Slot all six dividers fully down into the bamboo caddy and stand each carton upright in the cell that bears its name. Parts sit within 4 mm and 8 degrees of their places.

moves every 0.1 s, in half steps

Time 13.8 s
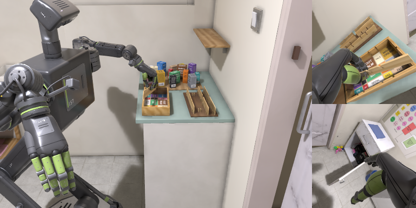C527 R446607366500600500560500420096t515488623i521606624m504606625r487607622l472604602e373601362 L490652591500600500400500500001t513460625i520446625m504441627r490460566l478461560e394602618

hold
hold
hold
L502500501
L504502501
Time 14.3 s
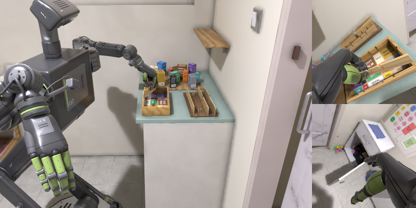C527 R446607366500600500560500420096t515488623i521606624m504606625r487607622l472604602e373601362 L490652591500600500400500500001t513460625i520446625m504441627r490460566l478461560e394602618

hold
hold
hold
L501488498
L501480498503496499500
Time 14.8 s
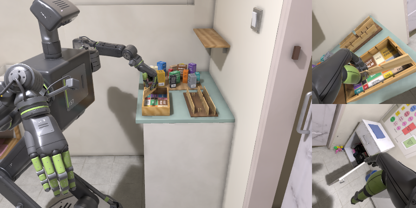C527 R446607366500600500560500420096t515488623i521606624m504606625r487607622l472604602e373601362 L490652591500600500400500500001t513460625i520446625m504441627r490460566l478461560e394602618

L501488498505492497500
L501500496507488498500
L503504497507486498500
L503504497507486498500
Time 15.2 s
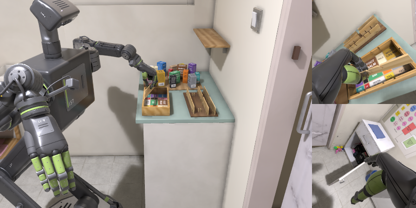C527 R446607366500600500560500420096t515488623i521606624m504606625r487607622l472604602e373601362 L490651591501600504400502492001t513460625i520446625m504441627r490460566l478461560e395602618

L503504497509486497500
L501504496509486497500
L503504499507488498500
L503502499504492499500
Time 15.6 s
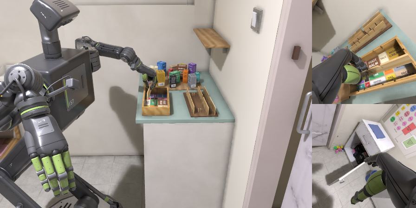C527 R446607366500600500560500420096t515488623i521606624m504606625r487607622l472604602e373601362 L490652590503599510402505482001t513460625i520446625m504441627r490460566l478461560e398602619

L504502499502496501500
hold
L504500501500498500500
hold
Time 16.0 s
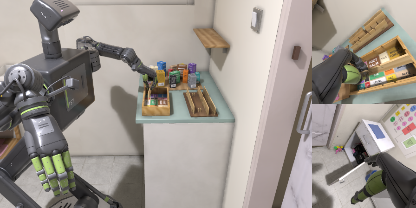C527 R446607366500600500560500420096t515488623i521606624m504606625r487607622l472604602e373601362 L491652590503599511402505480001t513460625i520446625m504441627r490460566l478461560e399602620

hold
hold
L503506499
L503514499502502501500
hold
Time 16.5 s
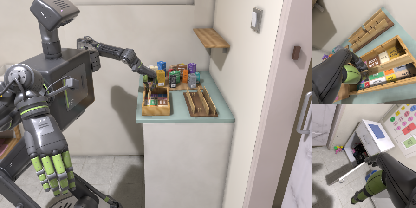C527 R446607366500600500560500420096t515488623i521606624m504606625r487607622l472604602e373601362 L491654590503599511402505480001t513460625i520446625m504441627r490460566l478461560e399602620

hold
hold
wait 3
R503498499 L500502500
R503492499
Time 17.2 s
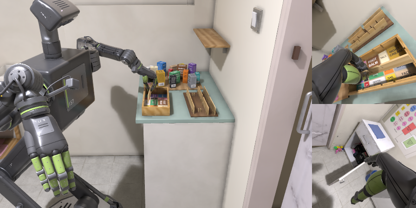C527 R446607366500600500560500420096t515488623i521606624m504606625r487607622l472604602e373601362 L491654591503599512402505480001t513460625i520446625m504441627r490460566l478461560e399602620

R502484501e500486500 L503500499e502492501
R502478501e498478499 Le504482501
R504472499e497472501 Le506472502
R503468499e500470500 L502502501e504472499
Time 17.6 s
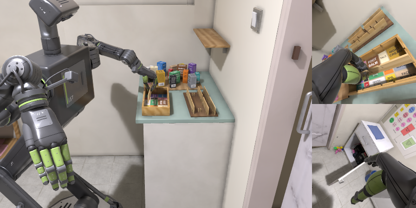C527 R446603366500600500560500420096t515488623i521606624m504606625r487607622l472604602e373596362 L491654590503599512402505480001t513460625i520446625m504441627r490460566l478461560e400598620

R502462501e500464500 Le506466500
R502462501e497462501 Le508464503
R503462499e500462500 Le508468501
R503460499e500460500 Le510468501
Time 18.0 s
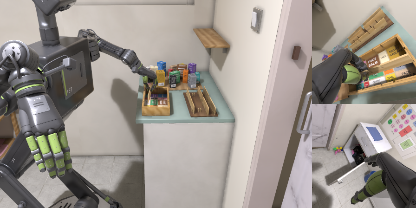C527 R446593366500600500560500420096t515488623i521606624m504606625r487607622l472604602e373588362 L491654590502599512402505480001t513460625i520446625m504441627r490460566l478461560e401591620

R503460499e497460501 L504498499e512466502
R502466501e497466501 L503498499500498500500e511472504
R502472501e500472500 Le508476503
R502478501e501478498
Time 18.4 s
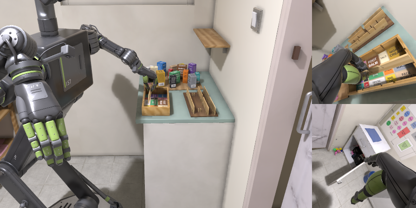C527 R446586366500600500560500420096t515488623i521606624m504606625r487607622l472604602e373581362 L491654590502599512402505480001t513460625i520446625m504441627r490460566l478461560e404585621

R501482498e500484500 L502496501e504486501
R500492500
L500498500
hold
hold
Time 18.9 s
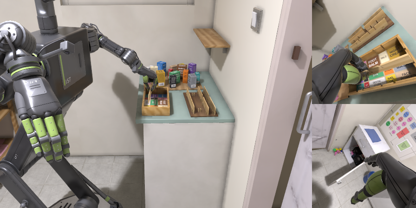C527 R446585366500600500560500420096t515488623i521606624m504606625r487607622l472604602e373579362 L491654590502599512402505480001t513460625i520446625m504441627r490460566l478461560e404583621

L501500498500498500500
L499500497502494501500
L497500495504492499500
L499500496504494499500
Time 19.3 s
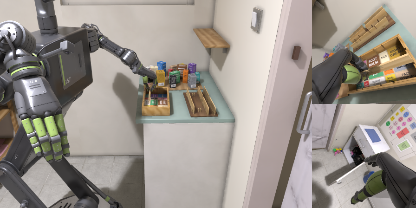C527 R446585366500600500560500420096t515488623i521606624m504606625r487607622l472604602e373579362 L490654590502599514403505476001t513460625i520446625m504441627r490460566l478461560e405584621

L499500497502496501500
hold
hold
hold
L503506499
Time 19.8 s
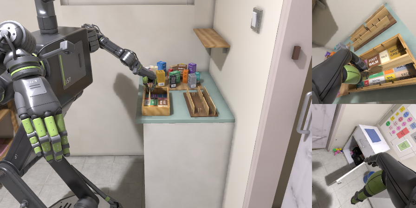C527 R446585366500600500560500420096t515488623i521606624m504606625r487607622l472604602e373579362 L490655590502599514403505475001t513460625i520446625m504441627r490460566l478461560e406584621

L503512499e513490504
L502516501e517484506
L501516504e511488504
L501518503503500499500e516494503
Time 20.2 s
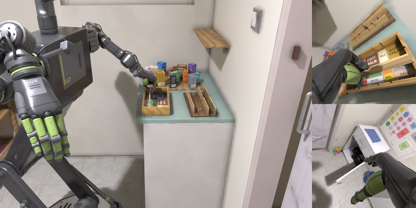C527 R446585366500600500560500420096t515488623i521606624m504606625r487607622l472604602e373578362 L490658590502599514403505475001t513460625i520446625m504441627r490460566l478461560e409582622

L503516499e522494503
L501510498502500501500
hold
hold
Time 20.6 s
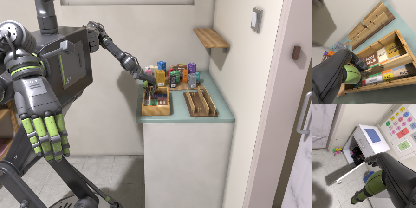C527 R446585366500600500560500420096t515488623i521606624m504606625r487607622l472604602e373578362 L490660590502599516403506475001t513460625i520446625m504441627r490460566l478461560e412582622

hold
L501508498504500501500
L501520496506500500500e534494505
L501530496e547486505
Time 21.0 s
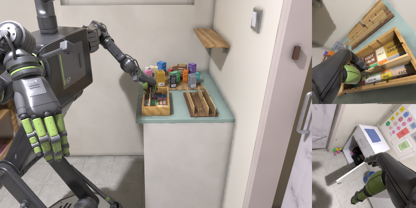C527 R446585366500600500560500420096t515488623i521606624m504606625r487607622l472604602e373579362 L490663590502598518403507475001t513460625i520446625m504441627r490460566l478461560e416581623

L501534498502500501500e550488502
L503526499e537492502
L501516498e525492502
L500506500
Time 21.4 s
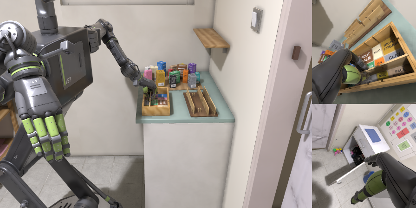C527 R446585366500600500560500420096t515488623i521606624m504606625r487607622l472604602e373579362 L490668589502598519403506475001t513460625i520447625m504441627r490460566l478461560e424579623

hold
hold
Lt501501499i501499500
Lt501500500i500499500m500501500
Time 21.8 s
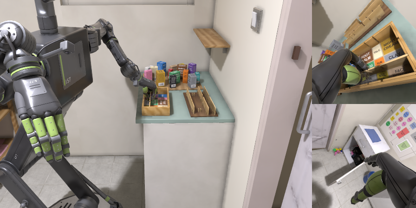C527 R446585366500600500560500420096t515488623i521606624m504606625r487607622l472604602e373578362 L490668590502598519403506475003t513461625i521446625m504441627r490460566l478461560e424579623

Lt500501500m500499500
Lt500502500i499498500m500496500
Lt500504500i499495500m499494500
Lt501508499i501492500m501495499
Li502495500m502500499
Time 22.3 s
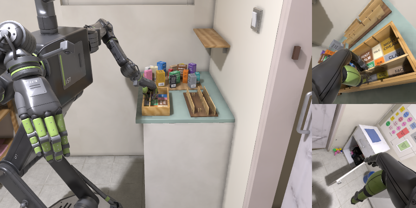C527 R446585366500600500560500420096t515488623i521606624m504606625r487607622l472604602e373578362 L490668590502598519403506475012t513465625i520441625m504436626r490460566l478461560e424579623

Lt501504500i503497500
Lt501501500
hold
L500496500i501500500
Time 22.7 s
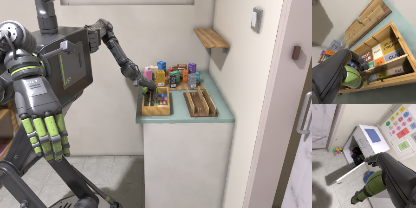C527 R446585366500600500560500420096t515488623i521606624m504606625r487607622l472604602e373578362 L490668590502598519403506475016t515468624i523438625m506437626r490460566l478461560e424579623

L503480499t501501500
L508460501500502500500e483486501
L533446503496504501500e485484501
L559444505493508502500
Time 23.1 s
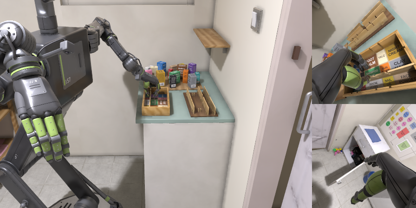C527 R446585366500600500560500420096t515488623i521606624m504606625r487607622l472604602e373578362 L495660590502599517403505477016t515469624i524438625m506437626r490460566l478461560e421577623

L584462507491510501500
L598486510489512501500
L604502510489512501500
L604508512489512501500
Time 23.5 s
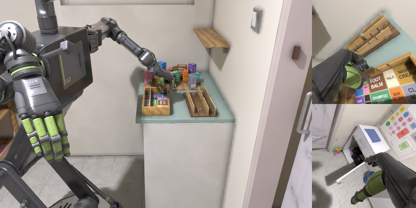C527 R446585366500600500560500420096t515488623i521606624m504606625r487607622l472604602e373578362 L516657591501600509401503485016t515469624i524438625m506437626r490460566l478461560e431576623

L602510509489510503500
L602512509491510503500
L599514506491510501500
L593516506494508500500
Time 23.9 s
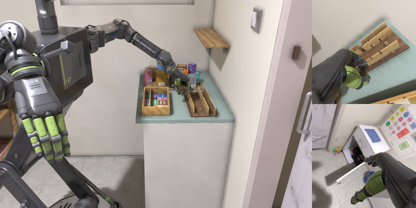C527 R446585366500600500560500420096t515488623i521606624m504606625r487607622l472604602e373578362 L537661592499600502400499493016t515469624i524438625m506437626r490460566l478461560e448578619

L575514504496506501500
L552510501
L525504500
L506500500499500497500
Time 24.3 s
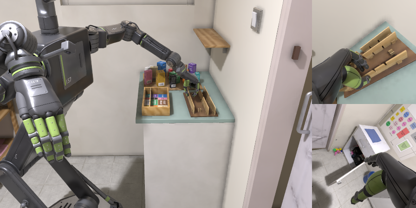C527 R447585366500600500560500420096t515488623i521606624m504606625r487607622l472604602e373578362 L547663592499600500400499495016t515469624i524438625m506437626r490460566l478461560e459579614

hold
hold
hold
hold
L497498501
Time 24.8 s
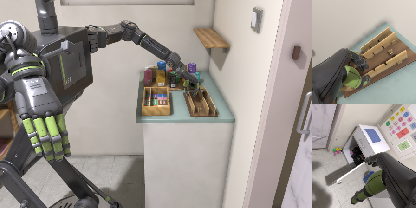C527 R446585366500600500560500420096t515488623i521606624m504606625r487607622l472604602e373578362 L547663592499600500400499495016t515469624i524438625m506437626r490460566l478461560e459579615

L496498501
R498498499
hold
hold
L499508502502502501500
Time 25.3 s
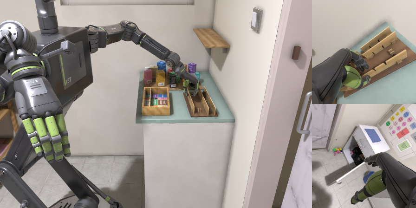C527 R446585366500600500560500420096t515488623i521606624m504606625r487607622l472604602e373578362 L547663593499600500400499495016t515469624i524438625m506437626r490460566l478461560e458579615

L499520502
L499526502503500499500
L500524500
L500512500
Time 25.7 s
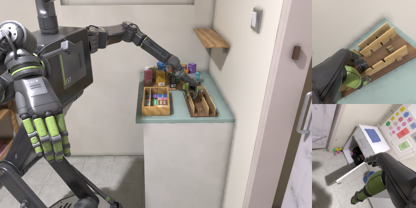C527 R447585366500600500560500420096t515488623i521606624m504606625r487607622l472604602e373578362 L547668593500600501400500495016t515469624i524438625m506437626r490460566l478461560e460580614

L498502499
hold
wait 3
L500498500
hold
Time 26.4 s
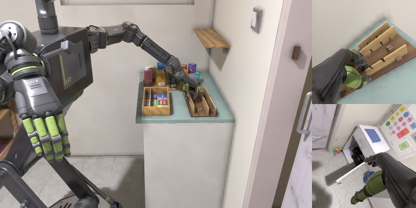C527 R446585366500600500560500420096t515488623i521606624m504606625r487607622l472604602e373578362 L547668593500600501400500495016t515469624i524438625m506437626r490460566l478461560e460581614

L500496500
hold
hold
hold
Lt500492500i497508499m498508499
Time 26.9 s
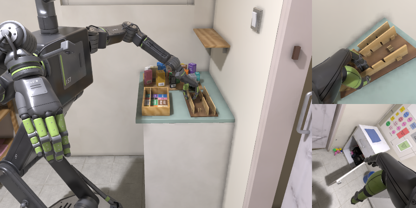C527 R446585366500600500560500420096t515488623i521606624m504606625r487607622l472604602e373578362 L547668593500600501400500495016t515469624i524438625m506437626r490460566l478461560e460581613

hold
Li498508500m499507500
Li500502501
Lt500497500i500501501
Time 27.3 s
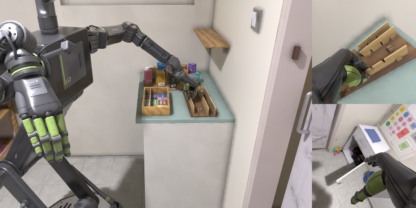C527 R446585366500600500560500420096t515488623i521606624m504606625r487607622l472604602e373578362 L547668593500600501400500495002t515463625i521445626m504445626r490460566l478461560e460581614

Lt500496499i500501500
Lt500494499m500501499
Lt500494499i500502499m500502498
Lt499494498i500503498
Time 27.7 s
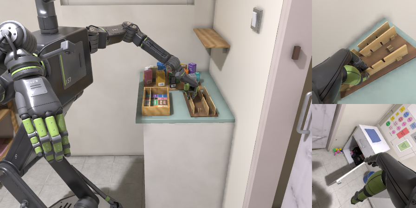C527 R446585366500600500560500420096t515488623i521606624m504606625r487607622l472604602e373578362 L547668593500600501400500495001t515460625i521445626m504445625r490460566l478461560e460581614

Lt499494498m500503498
hold
hold
L500480500
L496464499
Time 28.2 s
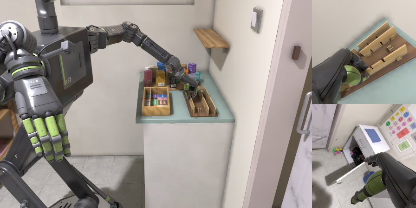C527 R447585366500600500560500420096t515488623i521606624m504606625r487607622l472604602e373578362 L547667593500600501400500495000t515460624i521445625m504445625r490460566l478461560e460580614

L474456496500502500500
L448458493
L422462495498502499500
L404466497
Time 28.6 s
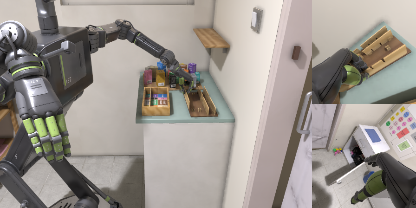C527 R447585366500600500560500420096t515488623i521606624m504606625r487607622l472604602e373578362 L537659592500600501400500496001t515460624i521445625m504445625r490460566l478461560e449578619

Re499500502 L396468501497502501500e394496526
L394470500497504501500e389502517
L395476499496504501500
L399482498496504501500
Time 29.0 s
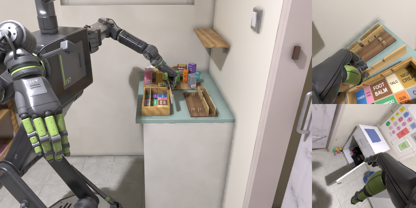C527 R446585366500600500560500420096t515488623i521606624m504606625r487607622l472604602e373578362 L515652592501600499400501498000t515460624i521445625m504445625r490460566l478461560e425577623

L418492498497504503500
L444500498497504501500
L471504499
hold
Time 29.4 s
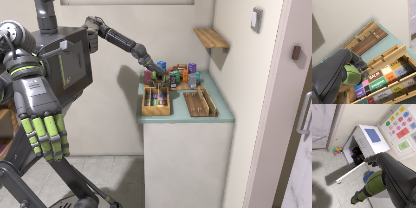C527 R446585366500600500560500420096t515488623i521606624m504606625r487607622l472604602e373578362 L502652592500600497400500500000t515460624i521445625m504445625r490460566l478461560e412575623

hold
L503500499499500502500
hold
hold
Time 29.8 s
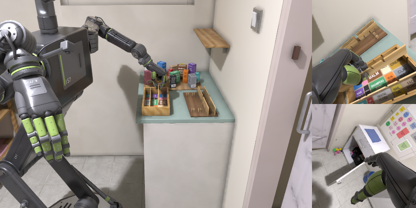C527 R446585366500600500560500420096t515488623i521606624m504606625r487607622l472604602e373578362 L502652592500600497400500500000t515460624i521445625m504445625r490460566l478461560e413575623

hold
hold
L500500500
L500502500
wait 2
L503498499
hold
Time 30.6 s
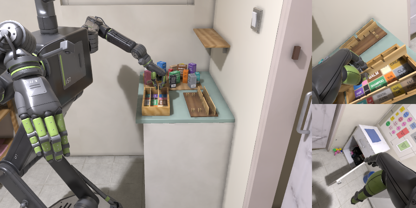C527 R446585366500600500560500420096t515488623i521606624m504606625r487607622l472604602e373578362 L502652592499600497400499500000t515460624i521445625m504445625r490460566l478461560e413575623

L500504500500502500500e499506502
L498514499498504499500e499506502
L496516501496504499500e500502500
hold
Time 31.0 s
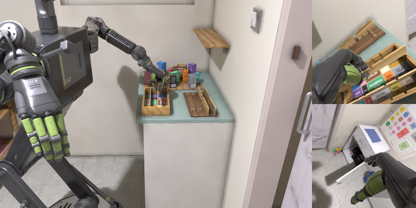C527 R446585366500600500560500420096t515488623i521606624m504606625r487607622l472604602e373578362 L501655592500600495400500503000t515460624i521445625m504445625r490460566l478461560e413575623

L500500500
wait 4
L501500498
L501500496
hold
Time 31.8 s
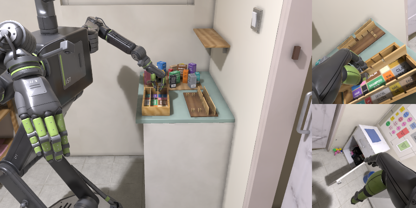C527 R446585366500600500560500420096t515488623i521606624m504606625r487607622l472604602e372578362 L501655592500600495400500503000t515460624i521445625m504445625r490460566l478461560e413575623

hold
hold
L500500500499500502500
hold
L502504501
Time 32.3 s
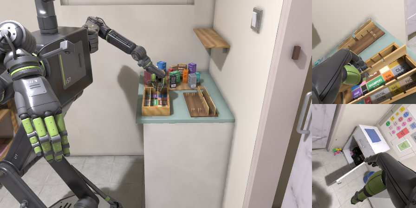C527 R446585366500600500560500420096t515488623i521606624m504606625r487607622l472604602e372578362 L501655592499600495400499503000t515460624i521445625m504445625r490460566l478461560e413575623

L502508501
L501512503
L501516504
L499518502
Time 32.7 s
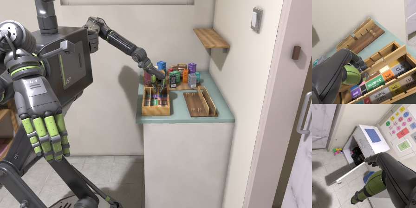C527 R446585366500600500560500420096t515488623i521606624m504606625r487607622l472604602e372578362 L501658592499600495400499503000t515460624i521445625m504445625r490460566l478461560e414576623

L501518498503498499500
L501510498
L501502498502500501500
hold
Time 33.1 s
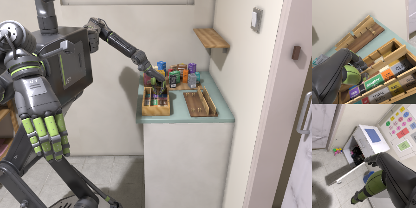C527 R446585366500600500560500420096t515488623i521606624m504606625r487607622l472604602e372578362 L501660592499600496400499502000t515460624i521445625m504445625r490460566l478461560e415577623

hold
L501508498503500499500
L499518496506500500500
L501528496
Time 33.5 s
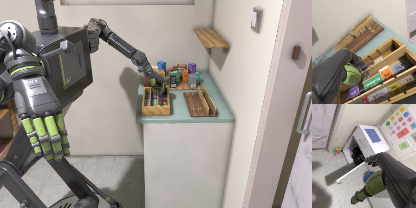C527 R446585366500600500560500420096t515488623i521606624m504606625r487607622l472604602e372578362 L501662592499600499400499502000t514460624i521445625m504445625r490460566l478461560e416578623

L501534498
L501528498
L500516500
L501508503
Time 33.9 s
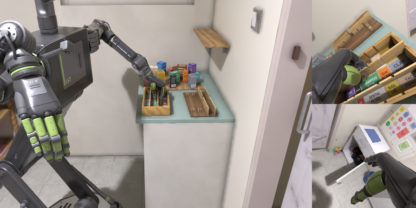C527 R446585366500600500560500420096t515488623i521606624m504606625r487607622l472604602e372578362 L501668592499600499400499502000t514461624i521445625m504445625r490460566l478461560e419579623

hold
hold
hold
Lt500500499i500501500m500500501
Lt500499500i500500501m500501500
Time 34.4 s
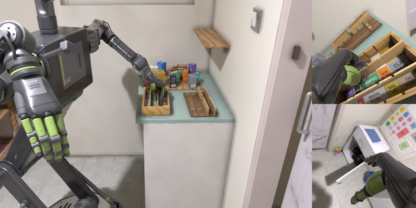C527 R446585366500600500560500420096t515488623i521606624m504606625r487607622l472604602e372578362 L501668592499600499400499503001t514461624i521445625m504445625r490460566l478461560e420579623

L500500500t500502500i500498500m500498500
Lt500504500i500496499m499496499
Lm499495500
Lt500504500m500498500
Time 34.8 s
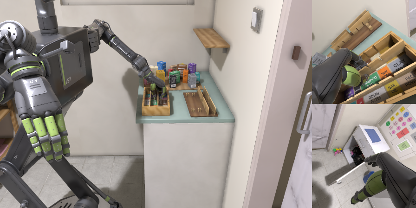C527 R446585366500600500560500420096t515488623i521606624m504606625r487607622l472604602e372578362 L501668592499600499400499502008t514464624i521442625m503441625r490460566l478461560e420579623

Lt501503500i501499501m502499501
Li502499501
Lm502499500
hold
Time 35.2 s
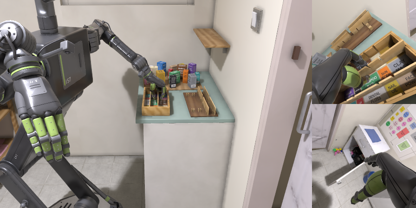C527 R446585366500600500560500420096t515488623i521606624m504606625r487607622l472604602e372578362 L501668592499600499400499502012t514467624i523440626m505440625r490460566l478461560e419579623

L500492500m501499500
L500478500
L500462500502500501500e482498498
L500452500e477492499
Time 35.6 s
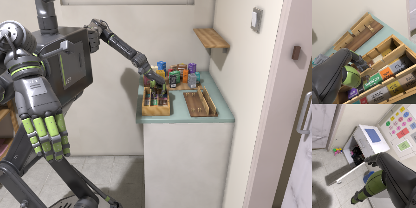C527 R446585366500600500560500420096t515488623i521606624m504606625r487607622l472604602e373578362 L501664592499600500400499502012t514467624i523440626m506439625r490460566l478461560e417578623

L501454498502498501500e484492499
L500460500
L503470499
hold
